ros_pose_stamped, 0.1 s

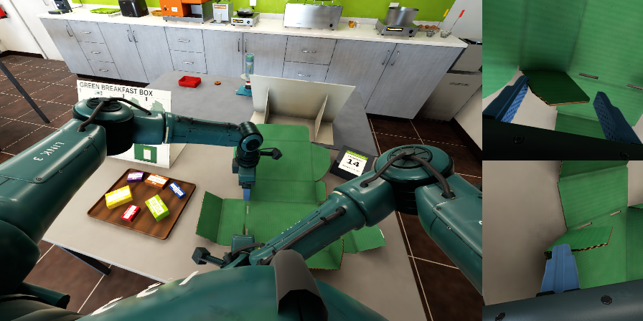R 291 50 76, 48 7 -87, 86 15 49, 0. L 509 82 79, 3 0 -100, -99 -15 -3, 83. Base. Head 12 45. Camera 108 17 602, 69 15 -71, 21 -98 0
right_pose: {position: {x: 0.2913, y: 0.0497, z: 0.0765}, orientation: {x: 0.622, y: 0.741, z: 0.190, w: 0.167}}
right_gripper: {position: 0.0000}
left_pose: {position: {x: 0.5091, y: 0.0820, z: 0.0791}, orientation: {x: -0.758, y: 0.652, z: -0.011, w: 0.009}}
left_gripper: {position: 0.0828}
base: {forward: 0.0000, left: 0.0000, turn_left: 0.000}
head: {pan: 0.210, tilt: 0.786}

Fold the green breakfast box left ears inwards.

right_pose: {position: {x: 0.3160, y: 0.0530, z: 0.0817}, orientation: {x: 0.612, y: 0.729, z: 0.231, w: 0.204}}
left_pose: {position: {x: 0.4891, y: 0.0776, z: 0.0831}, orientation: {x: -0.759, y: 0.652, z: 0.006, w: -0.006}}
left_gripper: {position: 0.0747}
base: {forward: 0.0000, left: 0.0001, turn_left: 0.000}
head: {pan: 0.208, tilt: 0.784}
